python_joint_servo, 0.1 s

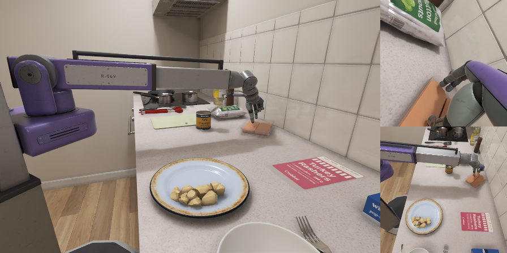R joints 45 86 273 25 -55 -63, 694 -553 43, 2 -22 -98, 100 9 0, 55, tips 15 13 122, 24 83 123, 6 83 123, -9 31 79, -18 32 70. Torso joints 702. Camera -294 -743 324, 82 47 -32, 49 -87 -1
arm.servo_j([0.789, 1.504, 0.273, 0.445, -0.963, -1.106])
arm.gripper.move(0.055)
arm.move_thumb(0.015, 0.013, 0.122)
arm.move_index(0.024, 0.083, 0.123)
arm.move_middle(0.006, 0.083, 0.123)
arm.move_ring(-0.009, 0.031, 0.079)
arm.move_little(-0.018, 0.032, 0.070)
torso.move(0.702)

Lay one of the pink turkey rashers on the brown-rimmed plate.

arm.servo_j([0.789, 1.497, 0.273, 0.447, -0.957, -1.109])
arm.move_thumb(0.015, 0.012, 0.122)
arm.move_middle(0.007, 0.083, 0.123)
arm.move_ring(-0.009, 0.031, 0.078)
arm.move_little(-0.018, 0.032, 0.071)
